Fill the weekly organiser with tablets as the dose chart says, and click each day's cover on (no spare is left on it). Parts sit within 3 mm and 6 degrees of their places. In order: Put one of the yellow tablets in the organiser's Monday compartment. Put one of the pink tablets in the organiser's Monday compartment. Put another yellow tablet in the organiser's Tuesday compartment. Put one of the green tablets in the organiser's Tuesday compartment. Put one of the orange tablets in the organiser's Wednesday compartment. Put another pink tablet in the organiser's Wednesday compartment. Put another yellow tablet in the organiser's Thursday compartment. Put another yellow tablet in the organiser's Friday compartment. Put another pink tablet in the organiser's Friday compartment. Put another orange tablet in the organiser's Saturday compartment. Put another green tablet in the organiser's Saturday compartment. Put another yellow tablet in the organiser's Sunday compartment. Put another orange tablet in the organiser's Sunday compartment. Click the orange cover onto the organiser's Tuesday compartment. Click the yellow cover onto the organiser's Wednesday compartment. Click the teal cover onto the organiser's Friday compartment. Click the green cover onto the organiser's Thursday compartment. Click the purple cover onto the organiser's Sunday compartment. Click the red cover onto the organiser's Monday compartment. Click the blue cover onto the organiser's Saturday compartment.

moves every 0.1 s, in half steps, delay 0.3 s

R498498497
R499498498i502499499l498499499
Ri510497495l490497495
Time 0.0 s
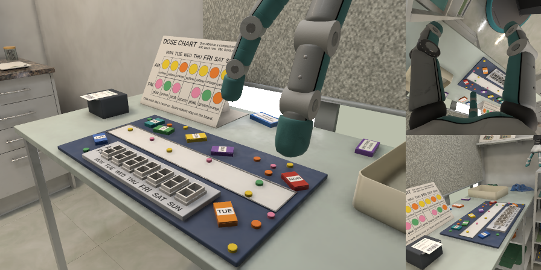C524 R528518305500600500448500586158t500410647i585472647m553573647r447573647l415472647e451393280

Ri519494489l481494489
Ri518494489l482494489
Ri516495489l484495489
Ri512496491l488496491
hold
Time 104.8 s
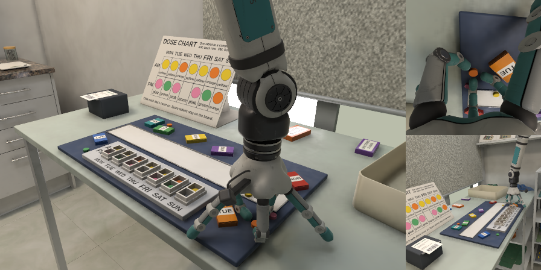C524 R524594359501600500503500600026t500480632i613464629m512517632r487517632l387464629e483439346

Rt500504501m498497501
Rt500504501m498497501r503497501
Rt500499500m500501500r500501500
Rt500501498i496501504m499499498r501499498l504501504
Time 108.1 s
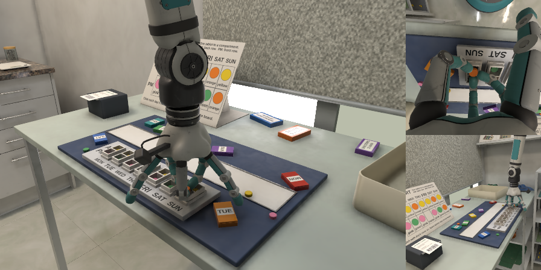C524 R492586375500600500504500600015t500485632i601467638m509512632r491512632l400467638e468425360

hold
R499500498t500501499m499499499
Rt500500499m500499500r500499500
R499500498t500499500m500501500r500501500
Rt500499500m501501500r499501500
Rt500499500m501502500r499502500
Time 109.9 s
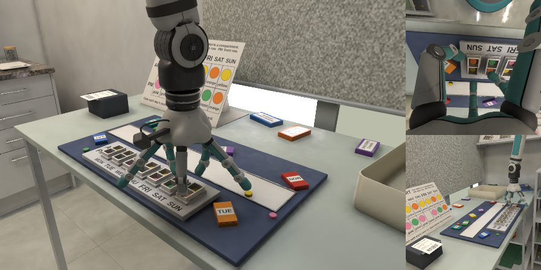C524 R492579375500600500504500600066t500459643i613463629m524534644r476532643l388463630e464420358

hold
Rt500480502i504499495m496494502r504494502l501501500
Rt500476502l510504508
Ri505498495m496494502l514505511
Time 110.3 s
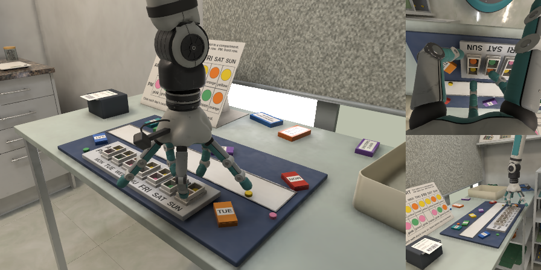C524 R492579375500600500504500600068t500458644i613463629m525535645r475534645l387463629e464420358

Rm495493501r505493501l514505510
Ri505498495m494492499r505493500l515505509
Rr505493499l515505508
Ri501500498m497496499l516505507
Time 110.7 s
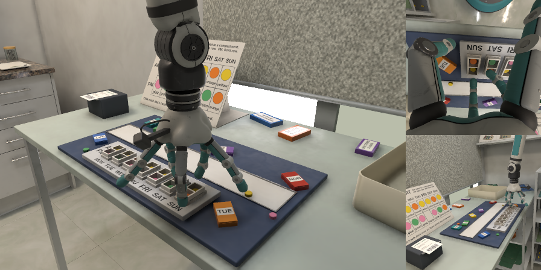C524 R492579375500600500504500600074t500435646i615462627m520528648r480528647l399468638e464420358

Ri499501501l516505506
Ri496501503l516505505
Ri496501503l516505504
Rl517505503
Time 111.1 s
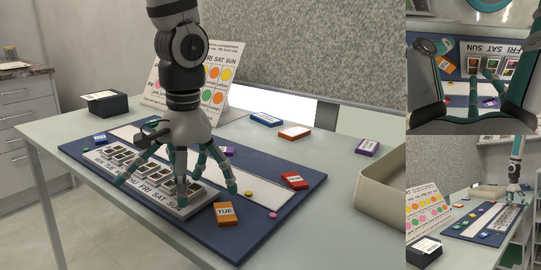C524 R492579375500600500504500600063t500435646i615463626m516522647r484522646l418474647e464420358

Rl517505502
R503498497500498500500l517505501
R520494490500494500500l516505500
R541492484502488499500l516505499
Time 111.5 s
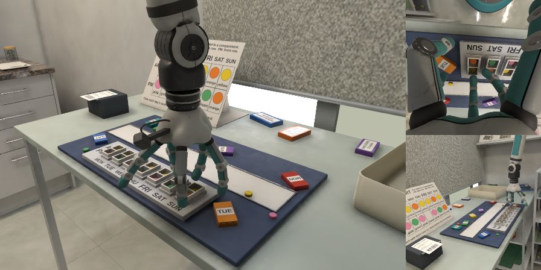C524 R492579375500600500504500600063t500435646i611464630m515522647r484522646l437480651e464420358

R568498476502478499500l516505498
R583508471503474501500l516505497
R564522478503482501500l515505497
R532530488l513505497
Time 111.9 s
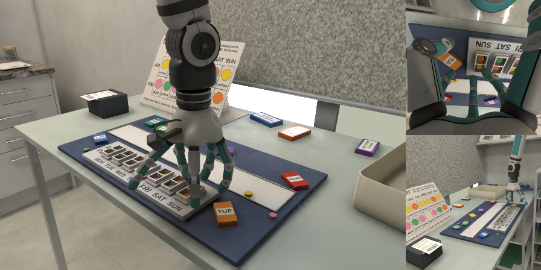C524 R501578372500600501494499600063t500435646i611464630m515522647r484522646l457486651e468421354

R509520496l512504497
Rl511504497
R497498499l511503497
Rl510503497
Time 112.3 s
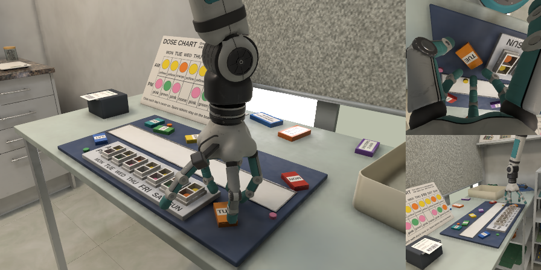C524 R510584369499600502486498599063t500435646i611464630m515522647r484522646l473491647e474427352

Rl510503497
Rl510503496
Rl510503496
Rl510503495
